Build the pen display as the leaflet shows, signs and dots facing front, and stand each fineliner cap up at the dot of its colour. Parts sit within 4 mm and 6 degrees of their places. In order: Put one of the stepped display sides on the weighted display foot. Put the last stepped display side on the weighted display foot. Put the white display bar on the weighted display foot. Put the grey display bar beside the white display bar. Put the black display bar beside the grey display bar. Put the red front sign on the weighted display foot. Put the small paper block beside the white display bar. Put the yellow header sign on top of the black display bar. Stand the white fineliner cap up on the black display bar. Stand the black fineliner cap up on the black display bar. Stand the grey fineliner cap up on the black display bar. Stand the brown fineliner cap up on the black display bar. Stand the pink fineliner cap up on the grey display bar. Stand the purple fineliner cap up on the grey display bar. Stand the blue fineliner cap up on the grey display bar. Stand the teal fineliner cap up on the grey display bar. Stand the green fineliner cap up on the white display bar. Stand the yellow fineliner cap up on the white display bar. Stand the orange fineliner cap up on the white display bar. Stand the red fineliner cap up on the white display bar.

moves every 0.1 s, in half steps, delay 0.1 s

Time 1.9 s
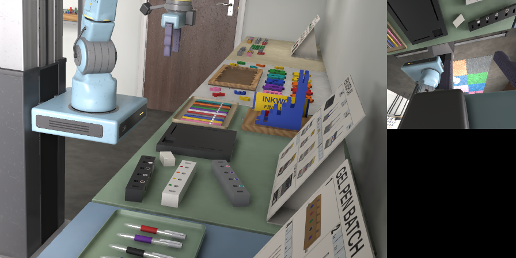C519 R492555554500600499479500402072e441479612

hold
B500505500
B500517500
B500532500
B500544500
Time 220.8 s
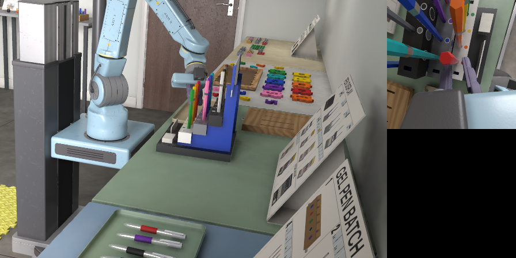C519 R512601601513573433402500481020e447512656

hold
hold
hold
hold
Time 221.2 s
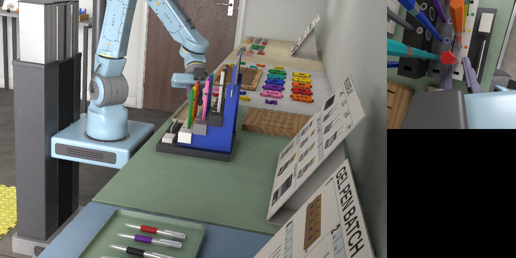C519 R512601601513573433402500481020e447512656

R496488512
R493474523
R484456537503500499500
R475444546508500502500
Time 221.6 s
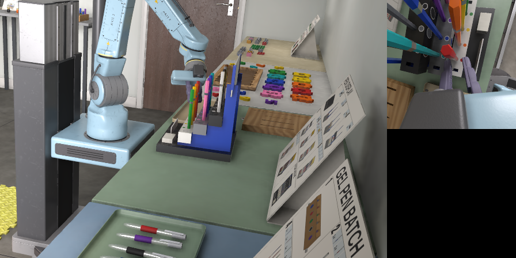C519 R511599604513573433402500481020e444511659

R460446554516500503500
R448454557522500504500
R445462553522500504500
R449468549522500504500
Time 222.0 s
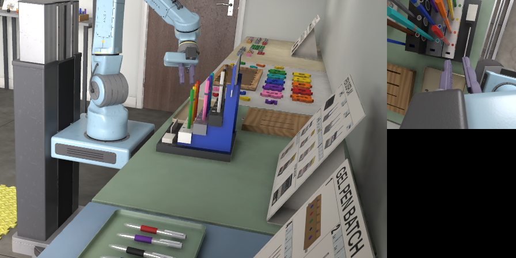C519 R503587615512580441402501481020e430511675

R464476533516500503500
R478484518510500503500
R490492506506500501500
hold
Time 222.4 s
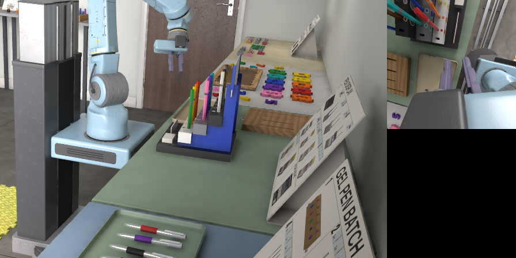C519 R494582623510587451402501481020e420513682

hold
hold
hold
hold
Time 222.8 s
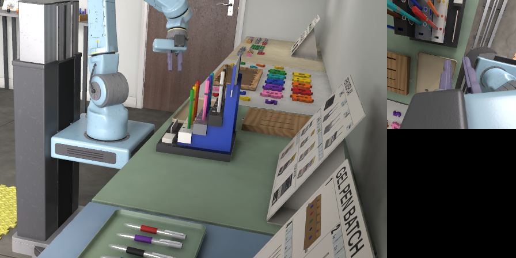C519 R494581623510587452402501481020e420513682

hold
hold
hold
hold
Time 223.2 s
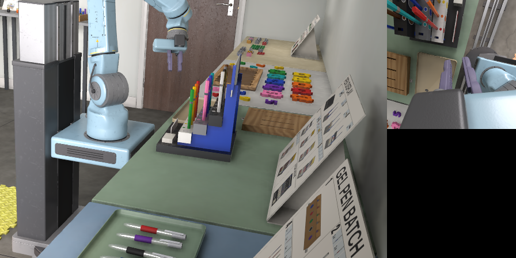C519 R494581623510587452402501481020e420513682

hold
hold
hold
hold
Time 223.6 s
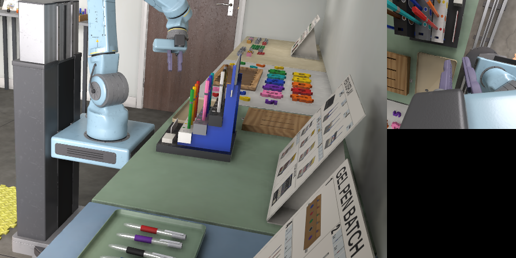C519 R494581623510587452402501481020e420513682

done
